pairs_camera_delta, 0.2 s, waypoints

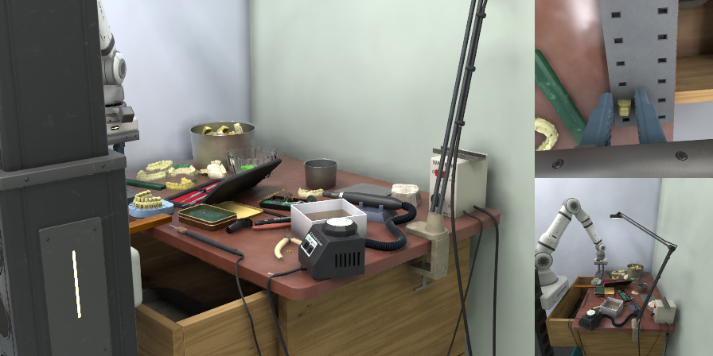R -317 -2 1636, 2 96 27, -76 19 -62, 21. Base. Camera 469, -2 -96 -27

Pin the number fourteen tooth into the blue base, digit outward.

position x=+0 y=+2 z=+1 rotation rx=+0.1 ry=+0.0 rz=+0.0 | base forward=+0 left=+0 turn_left=+0.0
